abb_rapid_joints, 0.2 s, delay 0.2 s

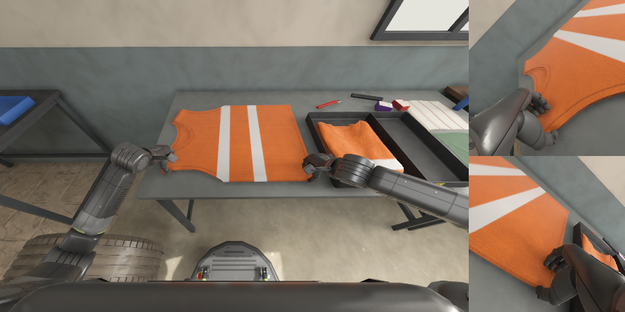R joints 45 72 -67 125 32 -59 64, 413 -294 18, 1 0 -100, 100 0 1, 41, tips 15 19 124, 21 76 125, 4 75 125, -12 75 122, -28 77 109. L joints 14 35 -13 118 24 -81 26, 455 268 18, 2 0 -100, -100 1 -2, 43, tips 15 -18 124, 21 -76 125, 4 -75 125, -12 -75 122, -28 -78 109. Torso joints 278. Base. Head 0 50. Camera 92 -1 560, 60 0 -80, 0 -100 0
T_ROB_R: MoveAbsJ [45.3,72.4,-66.5,124.7,32.1,-58.8,64.2], vmax, fine, tool0;
T_ROB_R: g_MoveTo 41.1;
T_ROB_R: Set_thumb [15.2,19.3,124.5];
T_ROB_R: Set_index [21.1,75.6,125.2];
T_ROB_R: Set_middle [4.2,75.1,125.1];
T_ROB_R: Set_ring [-12.4,75.1,121.8];
T_ROB_R: Set_little [-27.6,77.4,109.3];
T_ROB_L: MoveAbsJ [14.2,35.5,-13.5,118.0,24.2,-81.2,26.0], vmax, fine, tool0;
T_ROB_L: g_MoveTo 42.5;
T_ROB_L: Set_thumb [15.3,-18.2,124.3];
T_ROB_L: Set_index [20.9,-76.0,125.4];
T_ROB_L: Set_middle [4.1,-75.4,125.1];
T_ROB_L: Set_ring [-12.4,-75.0,121.7];
T_ROB_L: Set_little [-27.6,-77.8,109.5];
Set_torso [278.0];
Set_base [0.0,0.0,0.0];
Set_head [0.1,50.1];

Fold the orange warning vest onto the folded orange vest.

T_ROB_R: MoveAbsJ [45.2,72.3,-66.8,124.5,32.5,-59.0,64.1], vmax, fine, tool0;
T_ROB_R: g_MoveTo 28.7;
T_ROB_R: Set_thumb [15.3,25.6,124.5];
T_ROB_R: Set_index [21.1,69.1,125.2];
T_ROB_R: Set_middle [4.2,68.6,125.1];
T_ROB_R: Set_ring [-12.4,66.9,121.8];
T_ROB_R: Set_little [-27.7,69.4,109.3];
T_ROB_L: MoveAbsJ [14.4,35.3,-13.8,117.7,24.3,-81.6,26.0], vmax, fine, tool0;
T_ROB_L: g_MoveTo 29.3;
T_ROB_L: Set_thumb [15.3,-24.5,124.3];
T_ROB_L: Set_index [20.9,-68.5,125.4];
T_ROB_L: Set_middle [4.1,-67.6,125.0];
T_ROB_L: Set_ring [-12.4,-66.6,121.7];
T_ROB_L: Set_little [-27.6,-71.2,109.4];
Set_base [-0.1,-0.1,0.0];
